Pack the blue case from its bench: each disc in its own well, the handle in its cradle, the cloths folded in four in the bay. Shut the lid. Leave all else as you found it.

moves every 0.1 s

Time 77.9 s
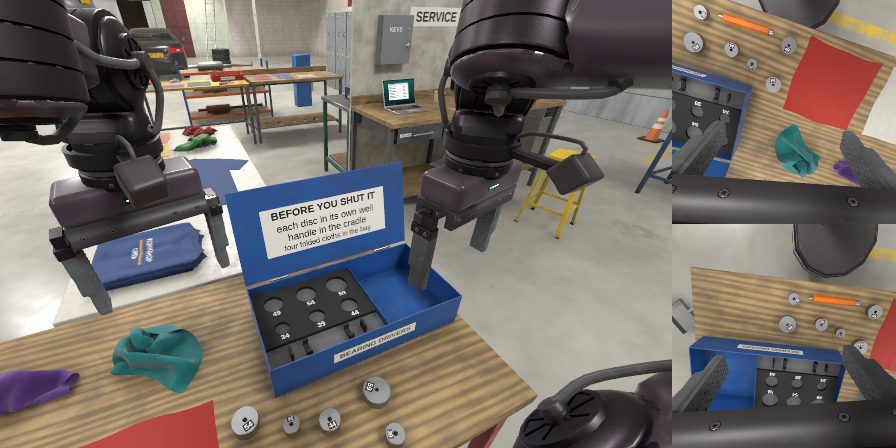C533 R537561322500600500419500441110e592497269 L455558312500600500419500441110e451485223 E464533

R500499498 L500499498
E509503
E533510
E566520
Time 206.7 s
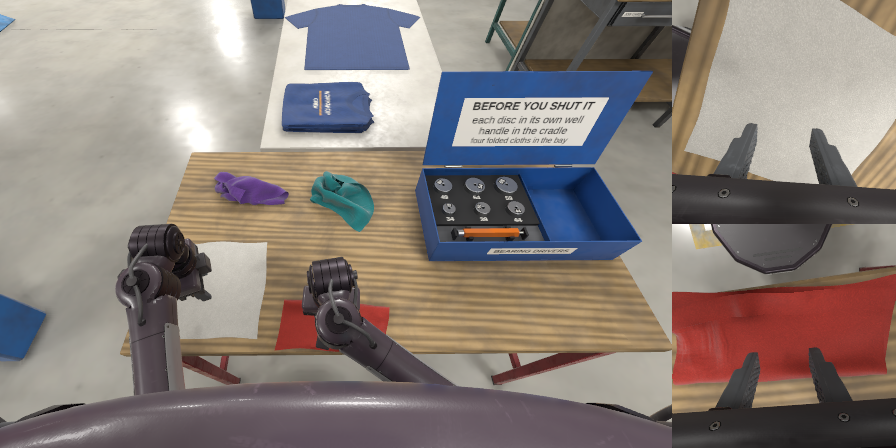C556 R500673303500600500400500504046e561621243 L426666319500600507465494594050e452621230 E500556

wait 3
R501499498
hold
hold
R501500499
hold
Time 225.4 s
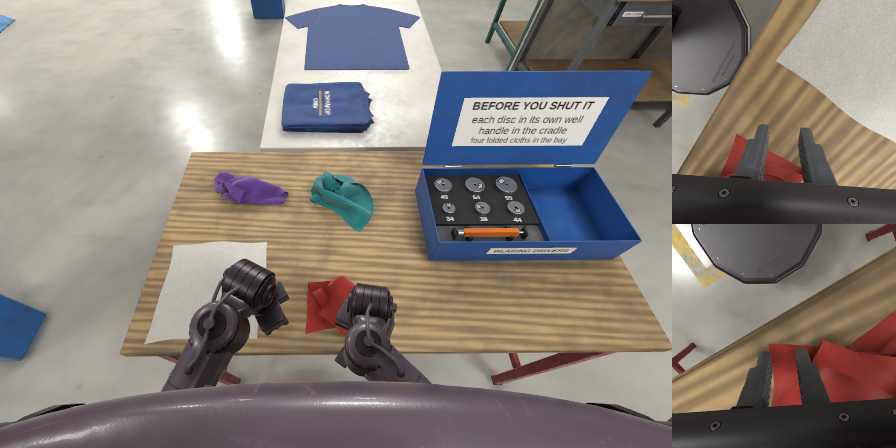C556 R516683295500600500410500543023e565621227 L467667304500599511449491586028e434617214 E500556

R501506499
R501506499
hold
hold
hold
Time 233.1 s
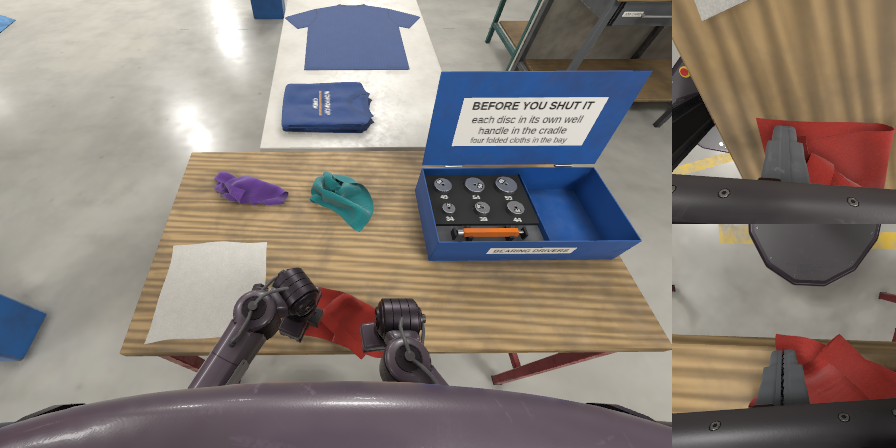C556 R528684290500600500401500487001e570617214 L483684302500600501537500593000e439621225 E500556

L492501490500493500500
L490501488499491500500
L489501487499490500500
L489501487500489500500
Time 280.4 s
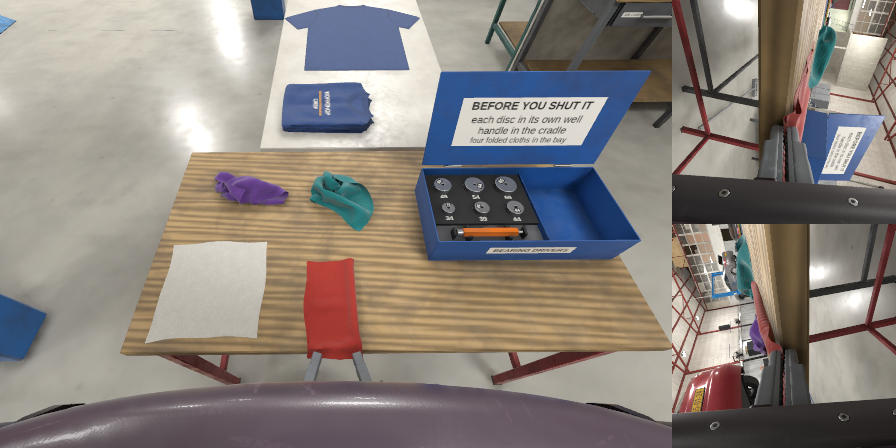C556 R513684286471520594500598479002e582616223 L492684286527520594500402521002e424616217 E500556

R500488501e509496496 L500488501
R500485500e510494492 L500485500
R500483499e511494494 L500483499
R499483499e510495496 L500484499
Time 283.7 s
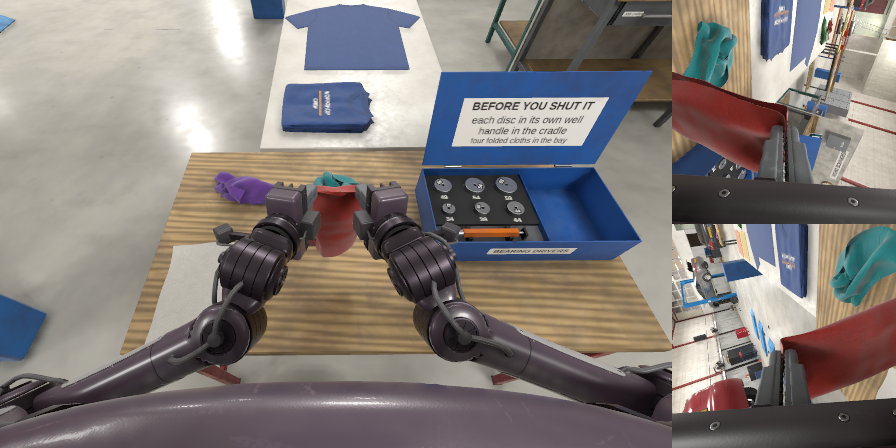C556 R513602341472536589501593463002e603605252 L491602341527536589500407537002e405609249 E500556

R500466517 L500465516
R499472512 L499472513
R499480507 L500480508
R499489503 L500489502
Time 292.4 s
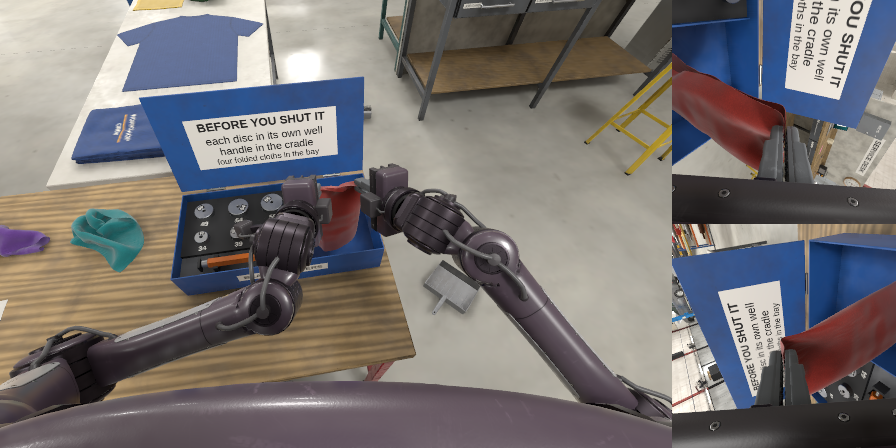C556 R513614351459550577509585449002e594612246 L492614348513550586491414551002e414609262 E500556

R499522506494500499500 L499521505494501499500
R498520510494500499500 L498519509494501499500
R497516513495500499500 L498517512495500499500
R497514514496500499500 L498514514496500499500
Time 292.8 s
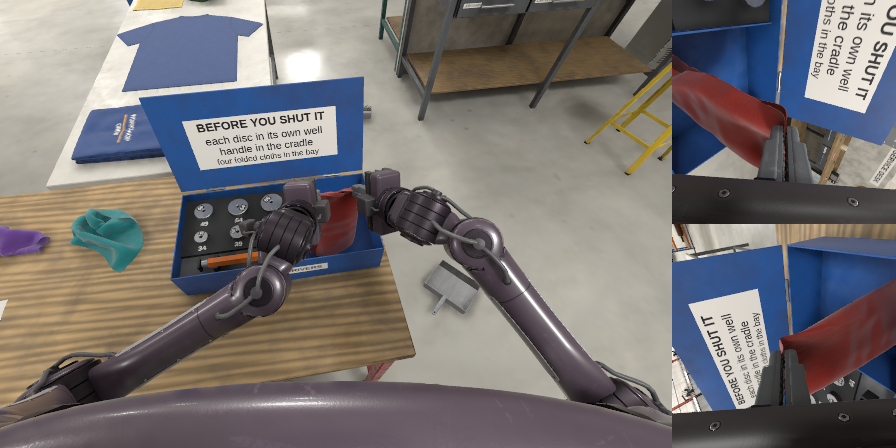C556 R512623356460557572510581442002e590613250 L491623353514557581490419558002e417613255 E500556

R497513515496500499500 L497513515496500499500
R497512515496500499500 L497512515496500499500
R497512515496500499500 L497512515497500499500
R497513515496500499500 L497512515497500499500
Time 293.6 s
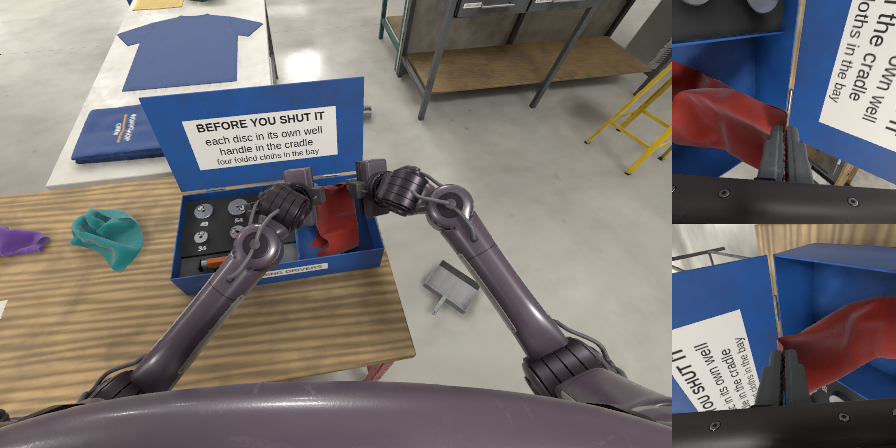C556 R510635371461566565511573433002e580613263 L489636367516566574488427568002e431618253 E500556

R497512515496500499500 L497512515496500500500
R497512515496500499500 L497511515496500500500
R497512515496500500500 L497511515496500499500
R497512515496500500500 L497512516496501499500
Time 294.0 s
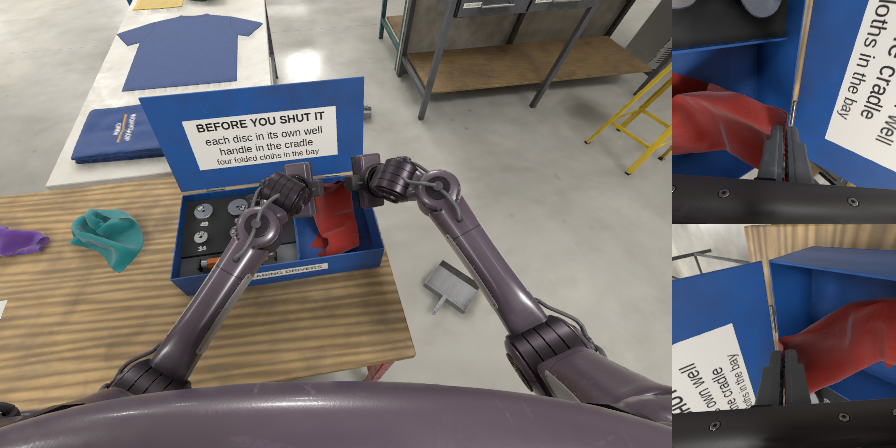C556 R508641378462570560512568428002e575611270 L488641374516570569488432572002e438618256 E500556

R498512516496500499500 L497512516496500499500
R497512515496500499500 L497512515497500499500
R497512515496500499500 L497512515497500500500
R497512515496500499500 L496512515496500500500
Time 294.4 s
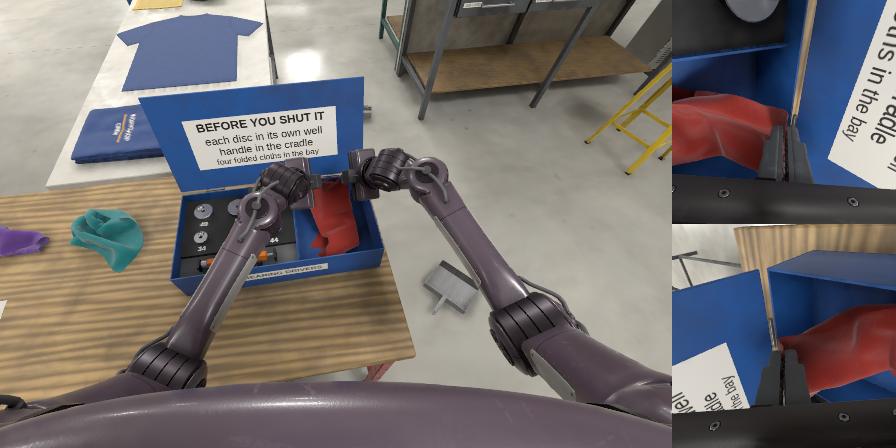C556 R507647385462574555513563424002e570607278 L486647382517574565487436576002e442617262 E500556

R498512515497501499500 L497512515496500499500
R498511514497501499500 L497511514496500499500
R498509511497500499500 L498509511497500499500
R498504506498500500500 L499504506
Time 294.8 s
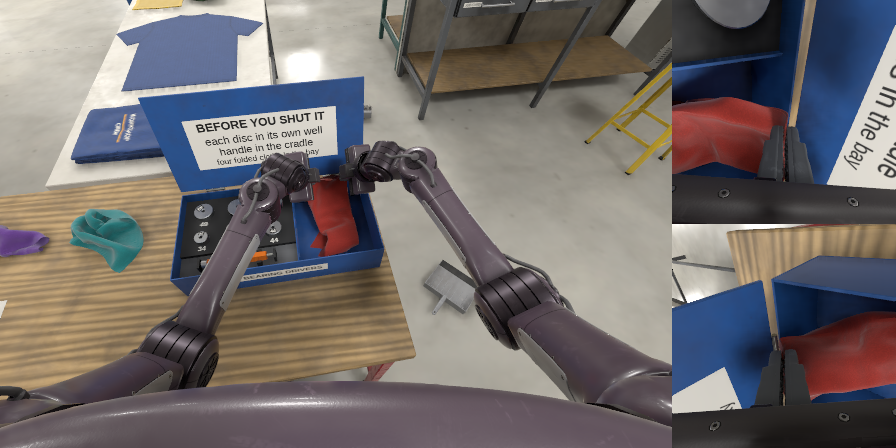C556 R506653392464578552513559421002e565603284 L485653388518577561487441580002e446614269 E500556

L499501501
hold
hold
hold
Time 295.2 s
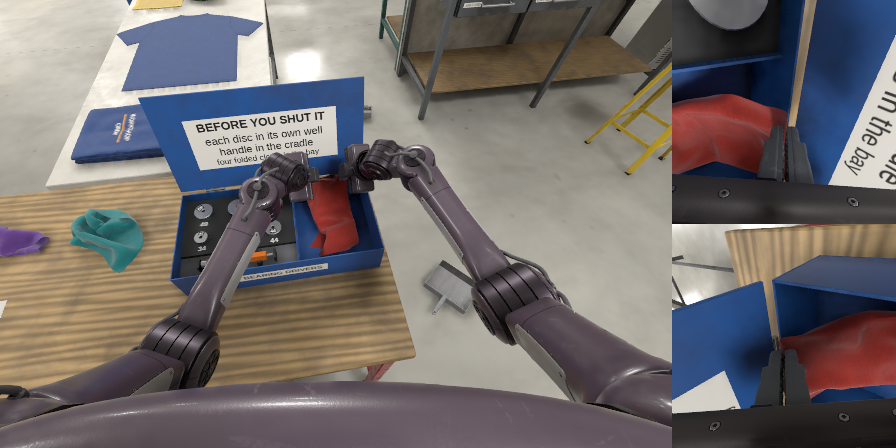C556 R506653393464578551513559420002e564602285 L485653389518577561487441579002e446614269 E500556

hold
R501500500 L499499500
R501499500 L498499500
hold
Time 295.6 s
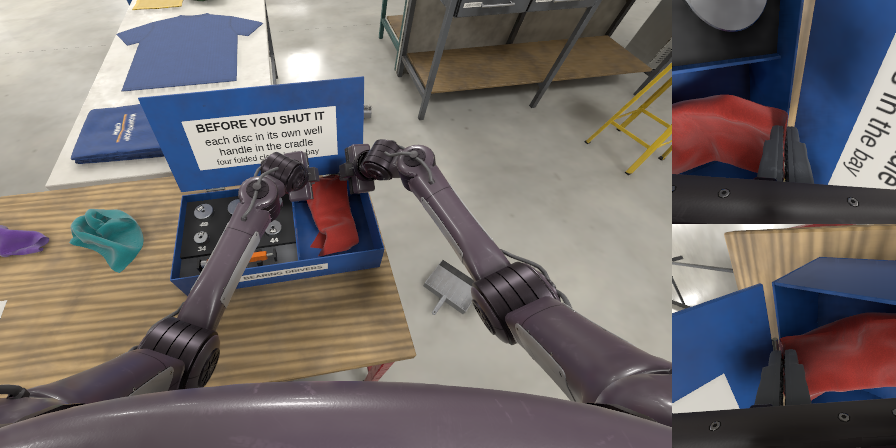C556 R506653393464578551513559420002e564602285 L485653389518577561486441580002e446613269 E500556

hold
hold
L500499498
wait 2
R499495502502500500500 L499495502501500501500
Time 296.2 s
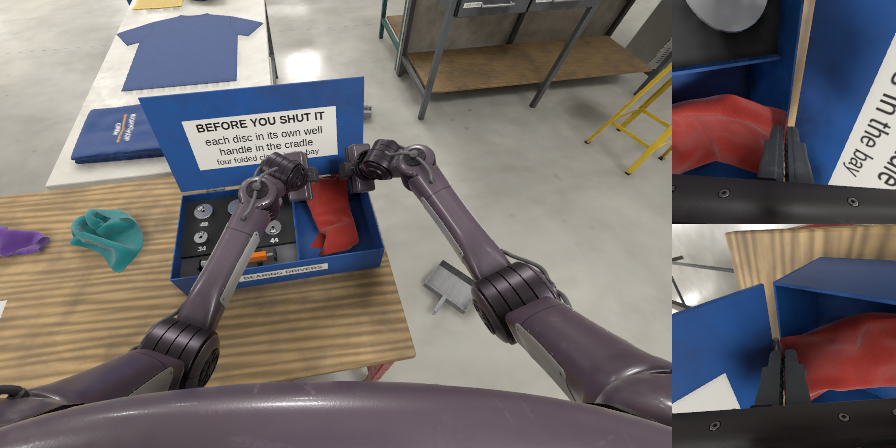C556 R506653393464578551513559420002e564602285 L485653389518577561486441580002e446613269 E500556

R499491506504500500500 L499491506503500501500
R499488508505500501500 L498488508505500501500
R499488508505500501500 L498488508505500501500
R498488507504500501500 L498488508505500500500e502497506
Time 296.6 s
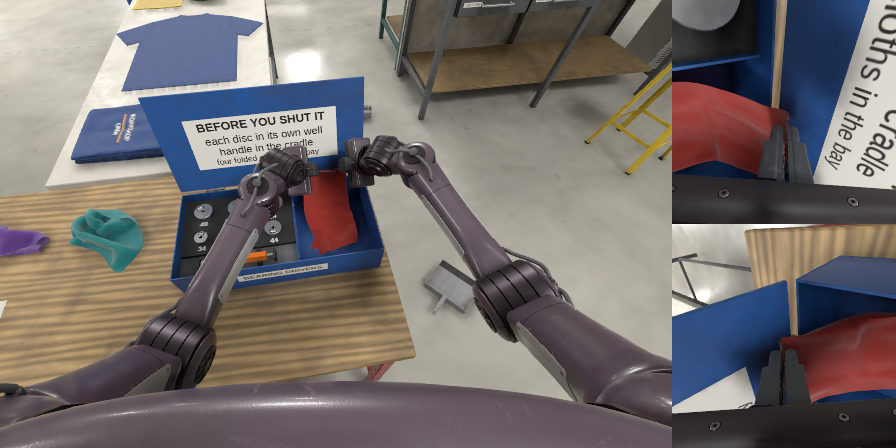C556 R506649397463574556513564424002e565601286 L484649393517574565488436576002e445613271 E500556

R499490506504500501500 L499489507504500500500e503498505
R499494503 L500494503
L500497501501500501500
hold
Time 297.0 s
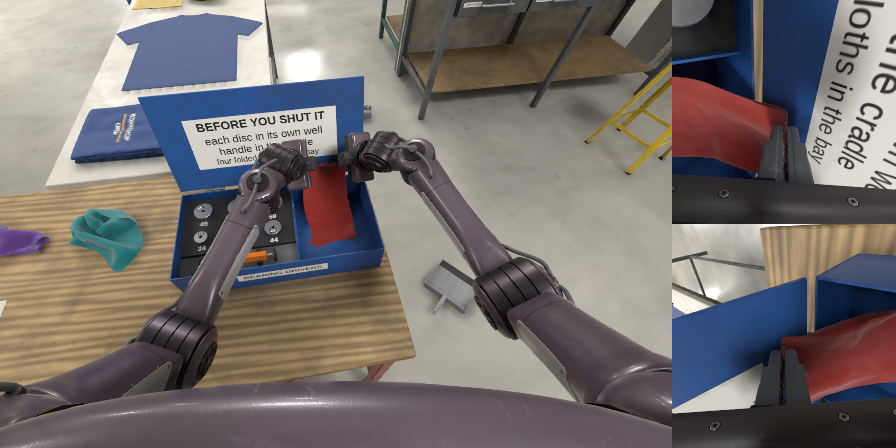C556 R505646399462572559512567427002e565601287 L484646395517572568488433574002e445612272 E500556

hold
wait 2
L500499498
R500499498 L500499497
hold
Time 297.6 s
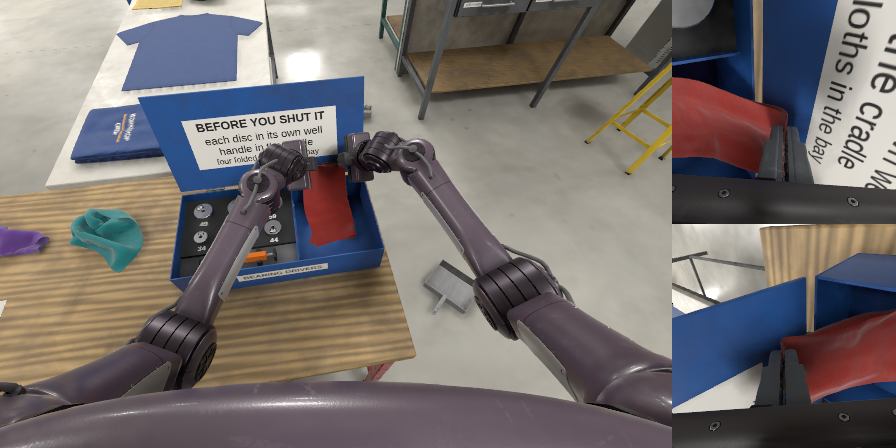C556 R505646399462572559512567427002e565601286 L484646395517572568488433573002e445612271 E500556

hold
hold
R501504496498500499500 L500504497498500499500
R501510494495500499500 L501510495495500499500
R501516493492500499500 L501517493492500499500
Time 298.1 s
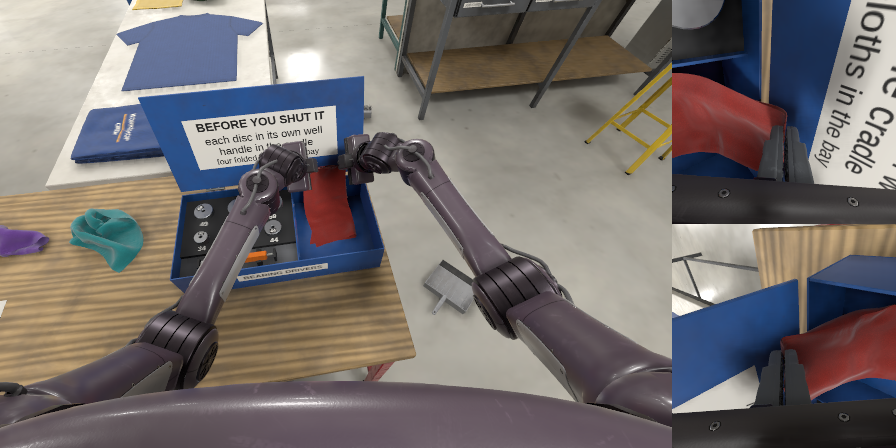C556 R505649398463574556513564424002e564601287 L484649394517574565488436576002e446612272 E500556

R501520491490500498500 L501521491490500498500
R502521488489500498500 L502522488489500498500
R502520485489500498500 L502520485489500498500
R503519483489500498500 L502518483489500498500
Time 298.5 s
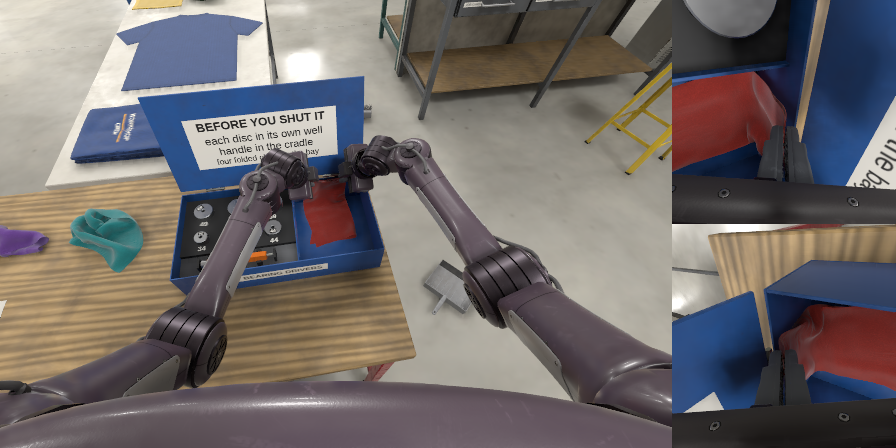C556 R506658393465583543514550415002e561598290 L485658389519583553486449585002e449611273 E500556

R502518481489500498500 L503517481489500498500
R503516480490500498500 L503517480490500499500
R503514479491500499500 L503516480490500499500
R503514479491500499500 L502514479490500498500
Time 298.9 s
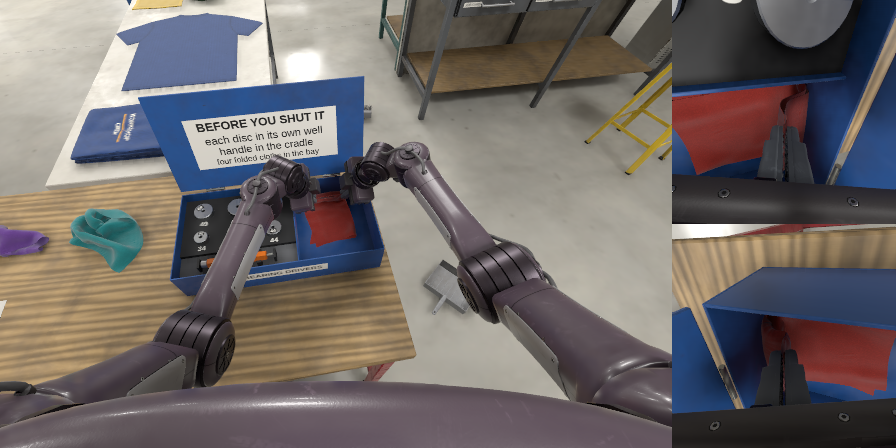C556 R507666385467589530515537408002e559597291 L486666381521590539485464592002e452612272 E500556

R503513480491500498500 L502512480491500498500
R503510480492500498500 L503511481493500499500
R502509480494500499500 L503510481494500499500
R503509481495500499500e496503497 L502510481494500499500
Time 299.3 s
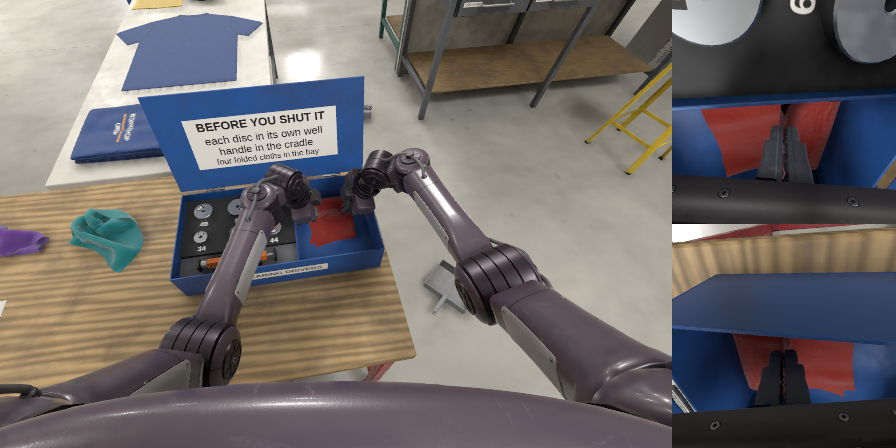C556 R508672377469593519516525405002e558598290 L487672373523593528484475596002e455613270 E500556

R503509481494500499500e496502497 L502509481494500499500
R502509480494500499500 L503509481495500499500
R503509481494500499500 L502509482495500499500
R503508482494500499500 L502508483495500500500
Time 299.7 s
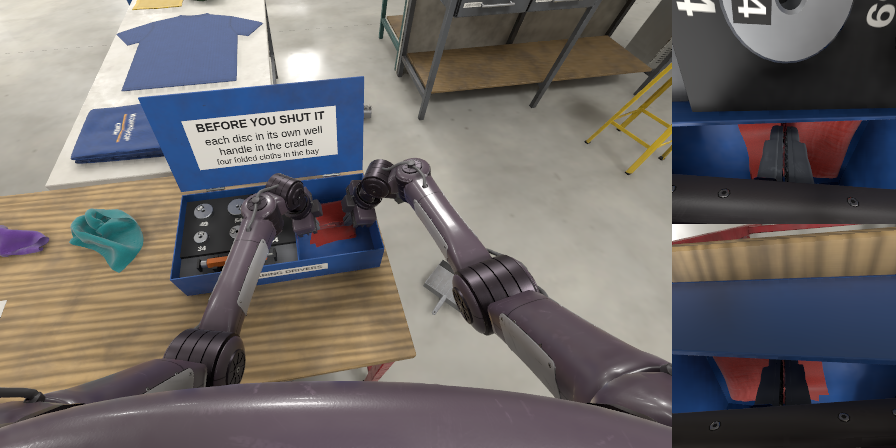C556 R510676369471595511516516403002e557600288 L488676365525595520484483597002e456614267 E500556

R502506485496500500500 L502506486495500500500
R501503490498500500500 L501503491
hold
hold
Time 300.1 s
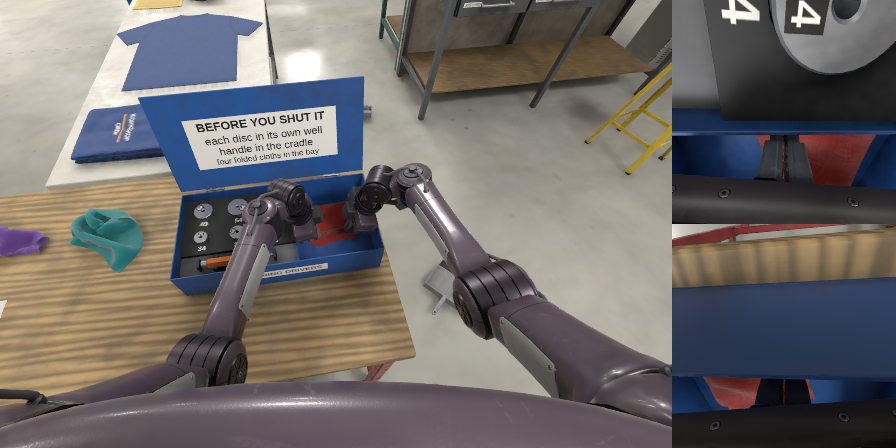C556 R510678365471595507516512402002e557601287 L489678362525595516484488598002e457614265 E500556

L500499499
hold
hold
R501499498500500500528 L500499499500500500528
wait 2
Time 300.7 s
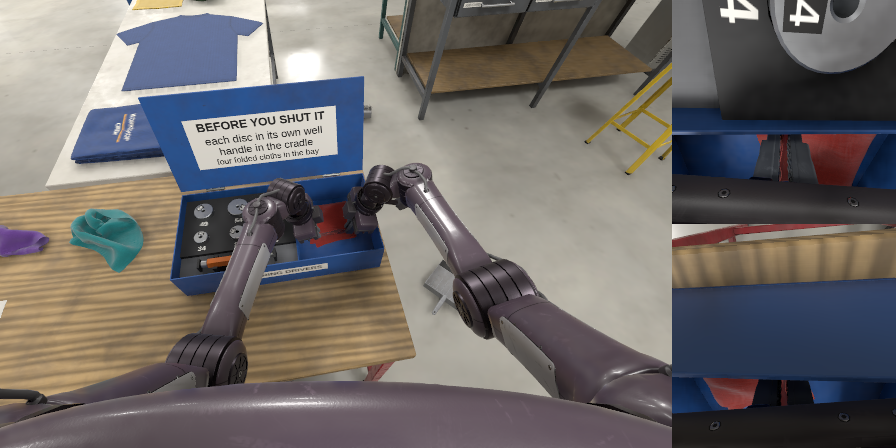C556 R510678365471595507516512402012e557601287 L489678362525596516484488598014e457614265 E500556

hold
hold
hold
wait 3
Le495498506
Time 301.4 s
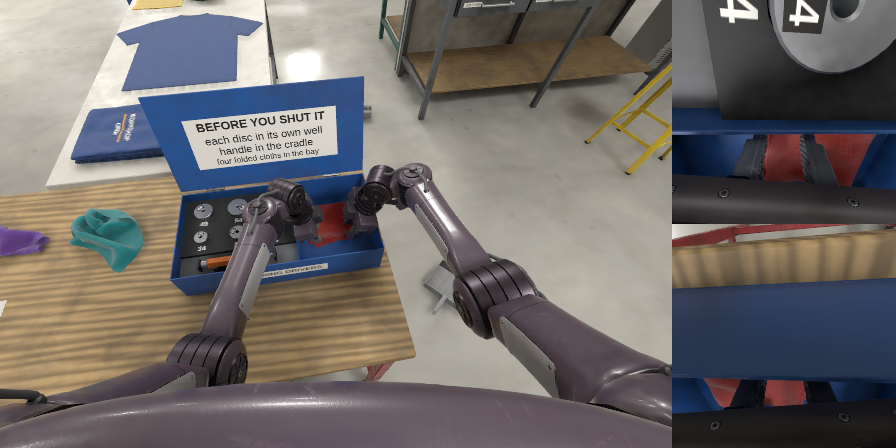C556 R510678365471595507516512402030e557601287 L489678362525596516484488598030e457614265 E500556

Le491497508
R500496498 L499497497
R500490496 L500491496
R501486493 L501486494
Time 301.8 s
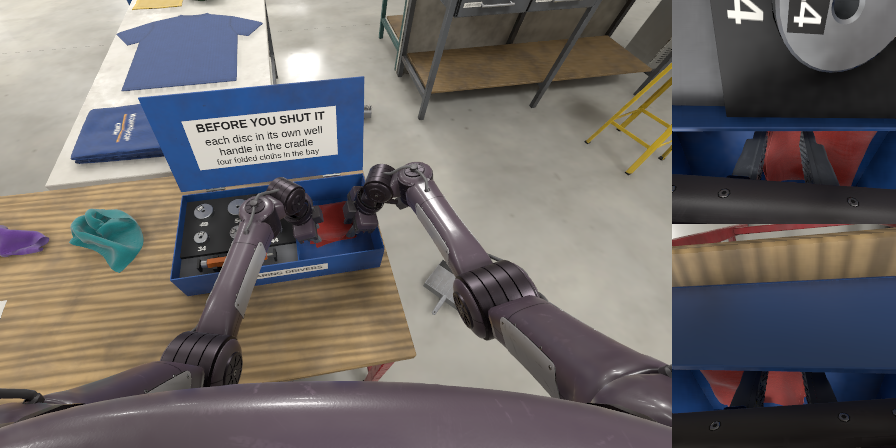C556 R510677365471595507516512402030e558602286 L489677361525596516484488598030e455615265 E500556

R501484493 L501483493
R501482493 L500482493501500500500
R501480494501500500500 L498480495502500500500
R501475495503500501500 L495476494503500500500e500501497
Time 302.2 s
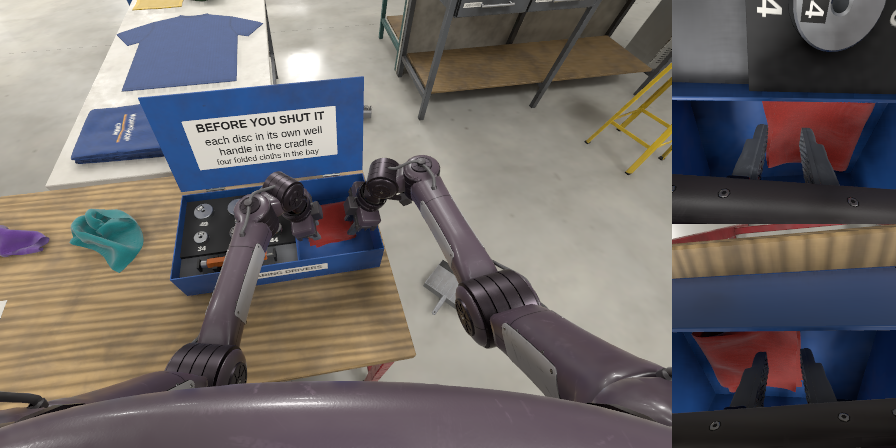C556 R511669363471595508516513402030e558604284 L488669359525595518483486598030e457616262 E500556

R502469495505500501500 L493470494504500501500e498501497
R506467493506500501500 L489467490506500501500e500503492
R511468490508500501500 L485468485508500501500
R516472487510499501500 L481473481510500501500
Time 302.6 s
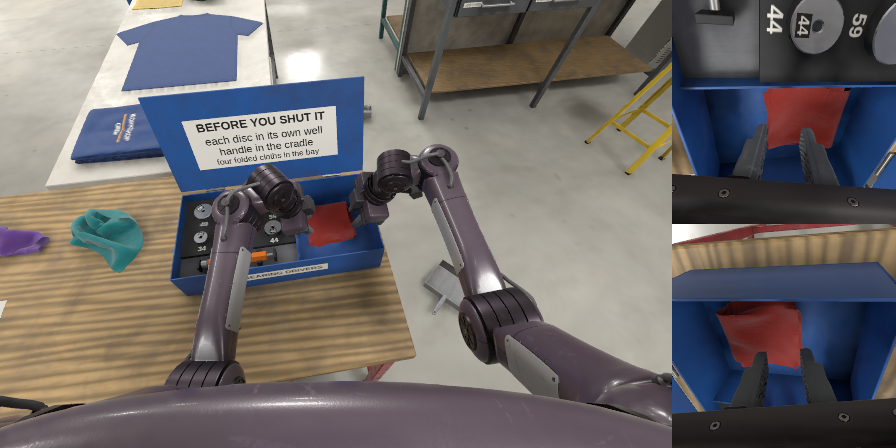C556 R514655360469593518515523404030e560608278 L484655355523593527483477596030e457618256 E500556

R520477485510500502500e521511481 L479477478510501502500
R518483486508500502500e531506484 L480483480509501502500
R513488489506499501500e530501490 L486488486506500501500
R507493493504499501500e520499495 L491493492503500500500
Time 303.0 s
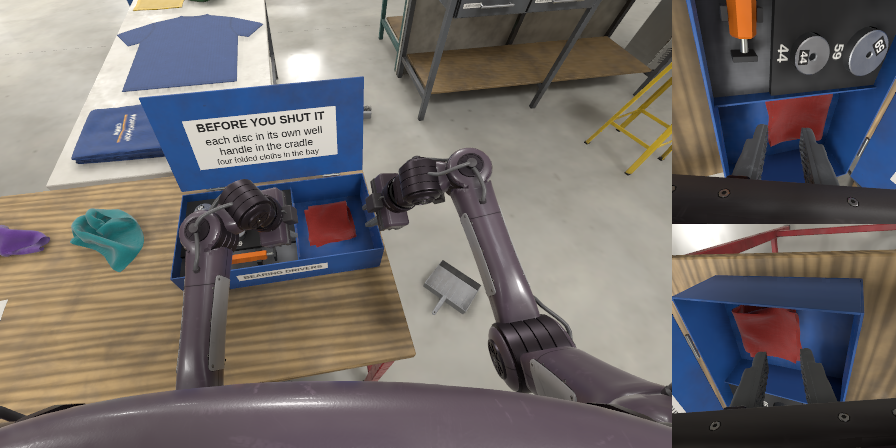C556 R521647355467590530515536408030e571612271 L476647348521590539485464592030e456621245 E500556

L496498497501500500500
R500499500 L499500499
hold
hold
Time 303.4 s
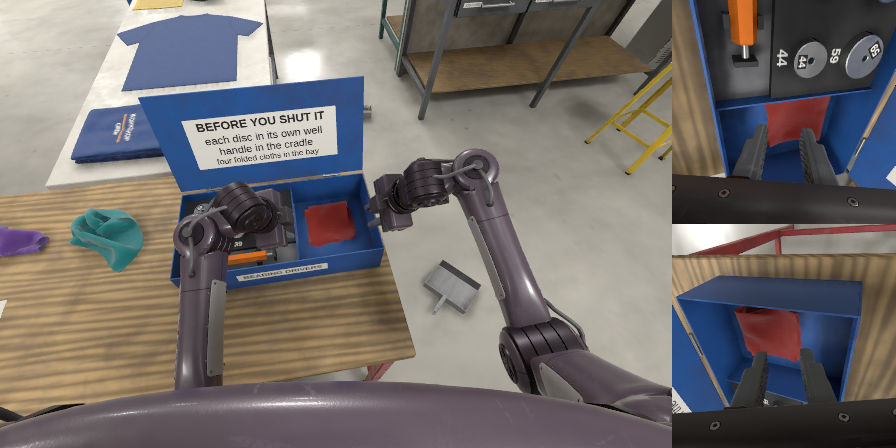C556 R522647355467589531515538409030e574612270 L475647347521589540485463592030e456621243 E500556

Le494500504
R500499498 Le491500507
Le489500510
Le489500510
Le489500510
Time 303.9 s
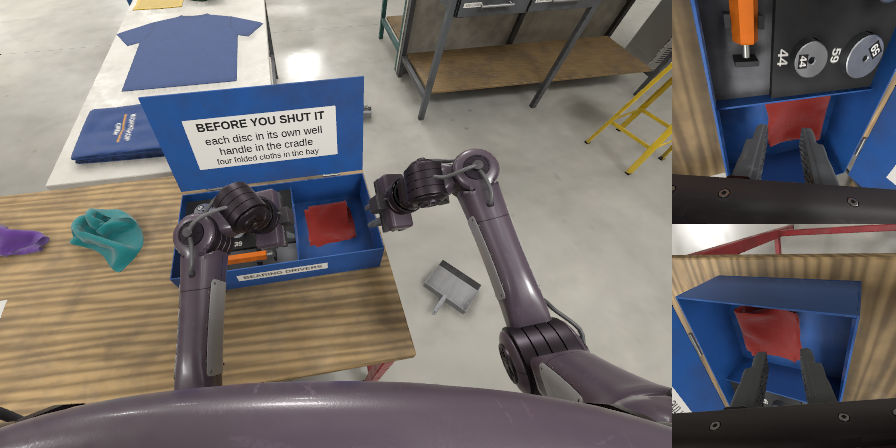C556 R522647355467589531515538409030e574612270 L475647347521589540485463592030e456621243 E500556

Le489500510
Le489500510
Le489500510
Le489500510
Le489500510 B500501500
Le489500510 B499504500
Le489500510 B498510501
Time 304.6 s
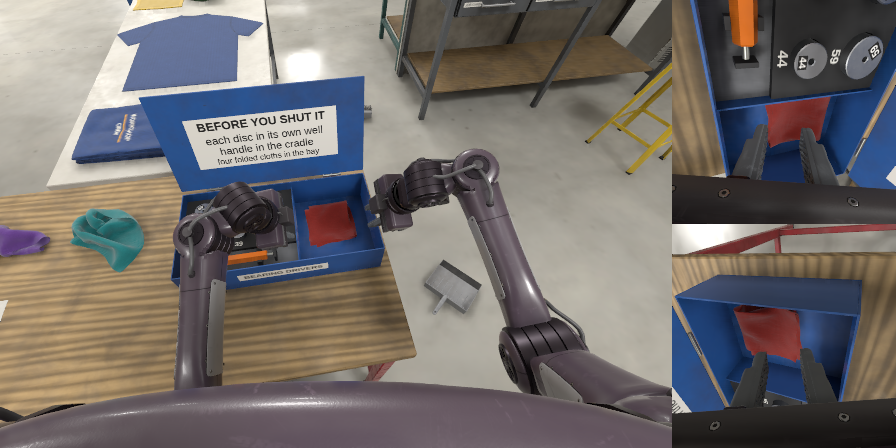C556 R522647354466589531515538409030e573612270 L474647347521589540485463592030e456621243 E500556

Le489500510 B497516502
Le489500510 B496521503
Le489500510 B495525503
Le488500510 B494530504
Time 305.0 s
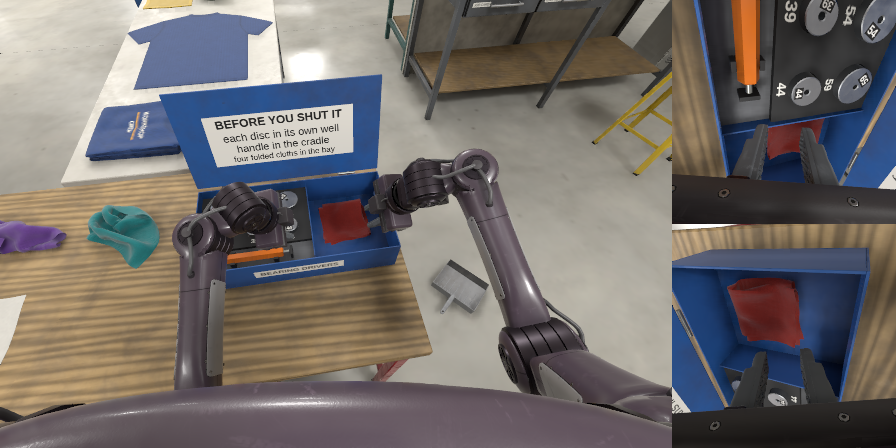C556 R521647354467589531515538409030e575612270 L474647347521589540485463592030e458621244 E500556

Le488500510 B493536504
Le488500510 B492540505
Le489500510 B491544505
Le489500510 B490548506
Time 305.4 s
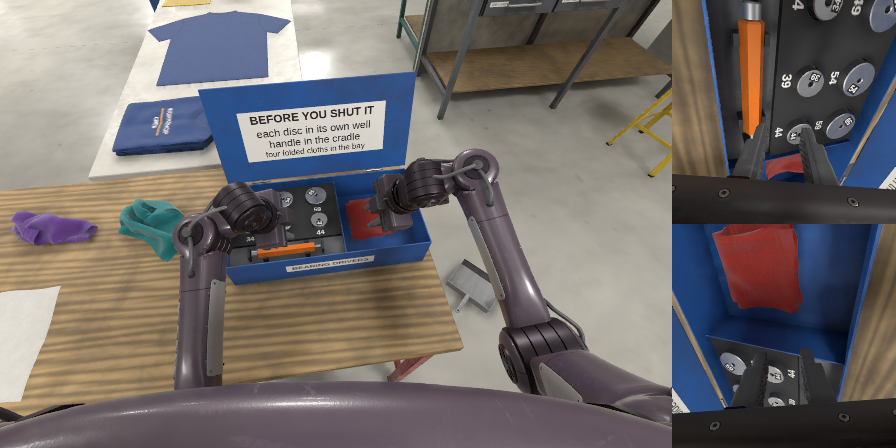C556 R521647354467589531515538409030e576612270 L474647347521589540485463592030e458621244 E500556

Le489500510 B490552506
Le489500510 B489555507
Le489500510 B489558507
Le489500510 B488560507
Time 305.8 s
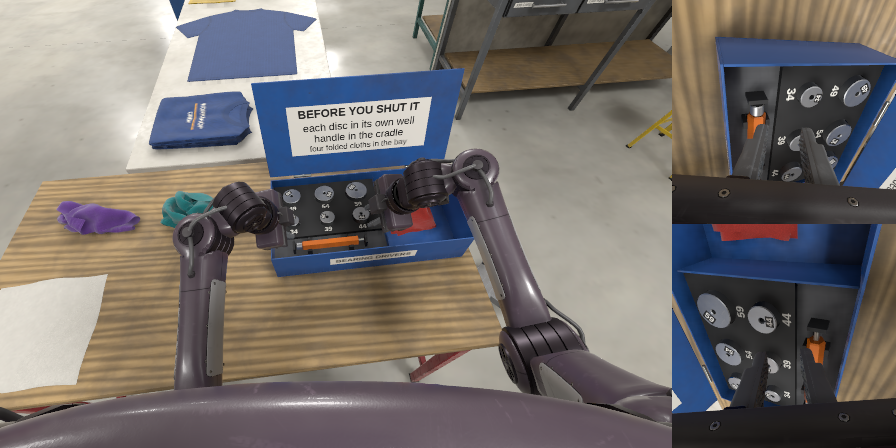C556 R522647354467589531515538409030e577612270 L475647347521589540485463592030e459621244 E500556

Le489500510 B487562507
Le489500510 B487564508
Le489500510 B487566508
Le489500510 B486567508
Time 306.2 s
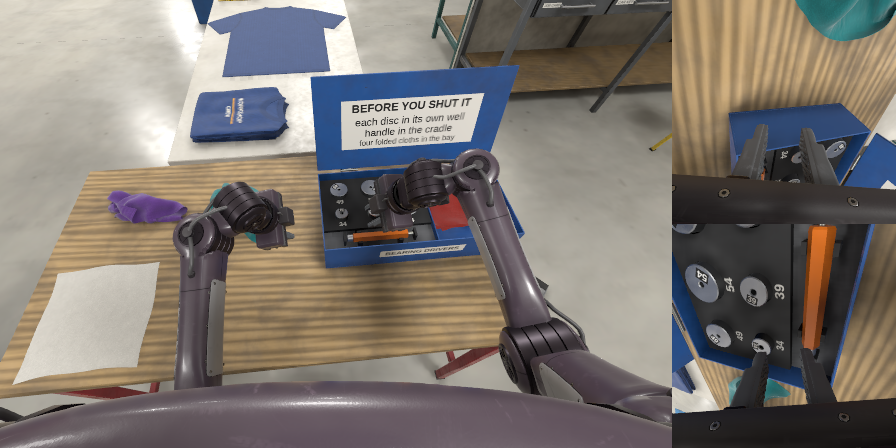C556 R522647354467589531515538409030e577612270 L475647347521589540485463592030e460621244 E500556

Le489500510 B486567508
Le489500510 B487568508
Le489500510 B487567508
Le489500510 B487567508
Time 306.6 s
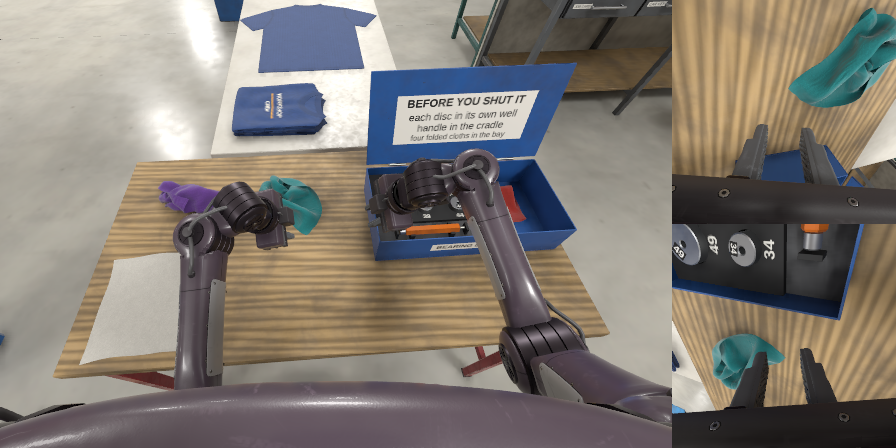C556 R522647354467589531515538409030e578612270 L475647347521589540485463592030e460621244 E500556

Le489500510 B487566508
Le489500510 B487564508
Le489500510 B487561508
Le489500510 B488559507
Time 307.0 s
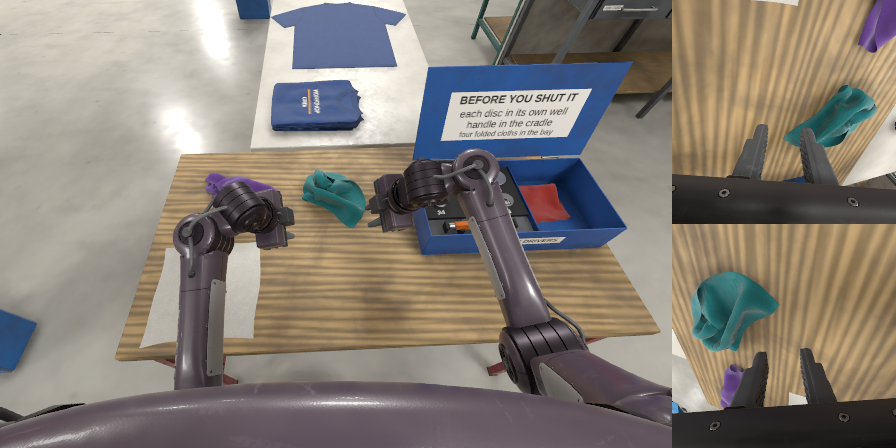C556 R522646355467589531515538409030e578612270 L475647347522589540485463592030e460621244 E500556

Le489500510 B489556506
Le489500510 B489553506
Le489500510 B490550506
Le489500510 B491546506
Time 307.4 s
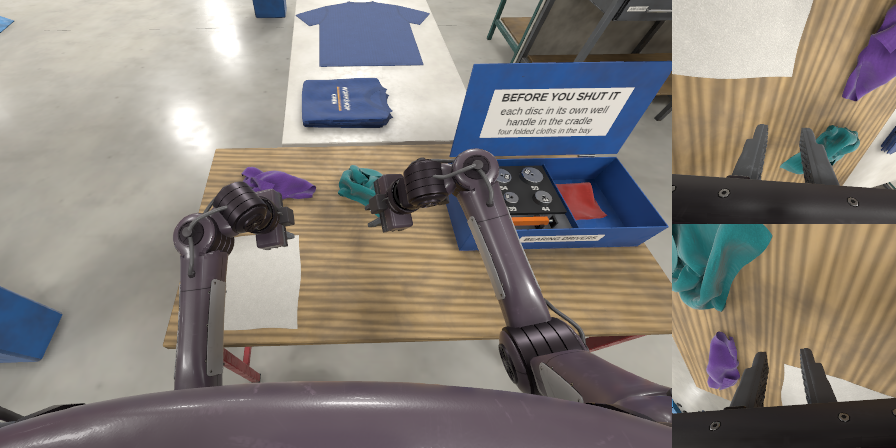C556 R522647355467589531515538409030e577612270 L475647347522589540485463592030e459621244 E500556

Le489500510 B492542505
Le489500510 B492538505
Le489500510 B493533504
Le489500510 B495528503
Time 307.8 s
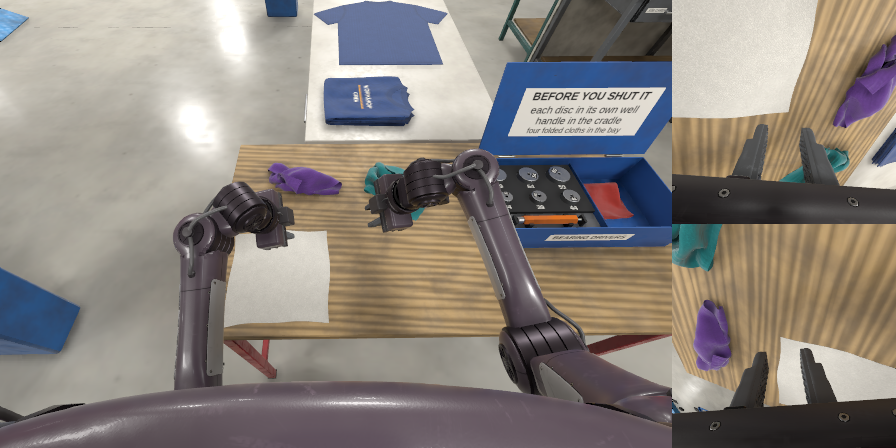C556 R522646355467589531516538409030e576612270 L475647347522589540485463592030e459621244 E500556

Le489500510 B496523503
Le489500510 B496518502
Le489500510 B497513501
Le489500510 B499508501
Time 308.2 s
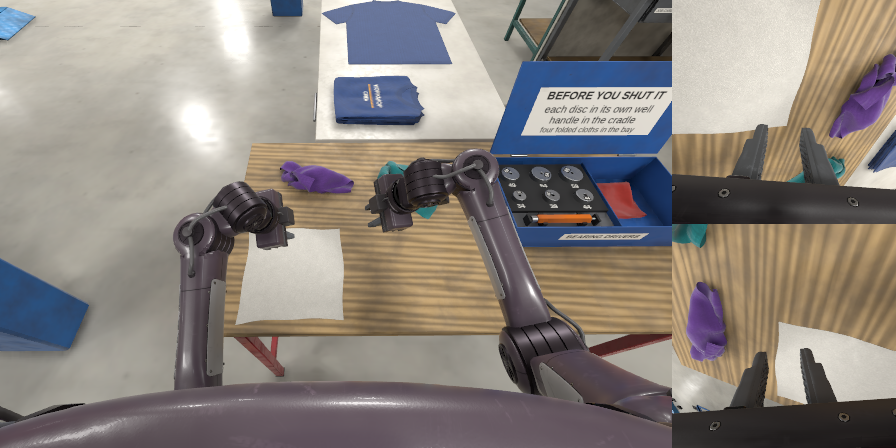C556 R522646355467589531515538409030e575612270 L475647347522589540485463592030e457621244 E500556

Le489500510
Le489500510
Le489500510
Le489500510
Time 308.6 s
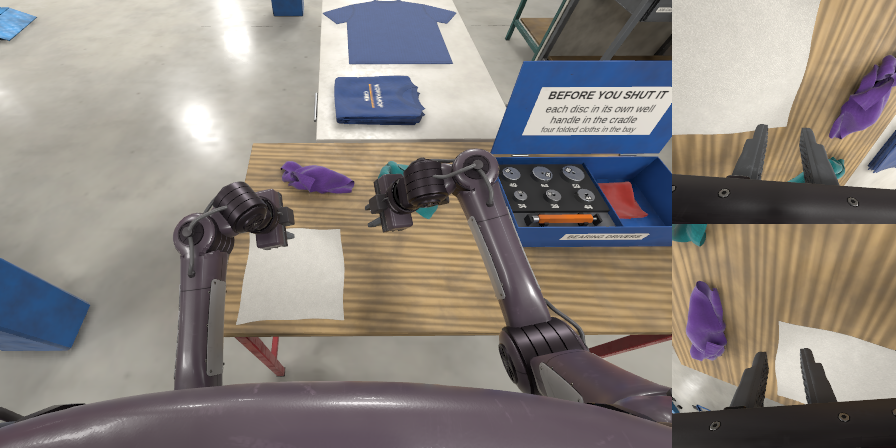C556 R522647355467589531515538409030e573612270 L475647347521589540485463592030e456621243 E500556

Le489500510
Le489500510
Le489500510
Le489500510
Le489500510
